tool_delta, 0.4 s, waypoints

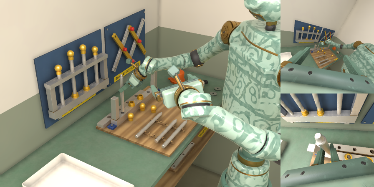R -96 855 1562, -69 71 15, 21 1 98, 18. L 97 492 932, -20 19 96, 95 -20 24, 110. Base. Camera 1057, 0 49 87, 100 0 0

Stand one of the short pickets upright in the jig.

R497500503500500500483 L500500500 B500500500
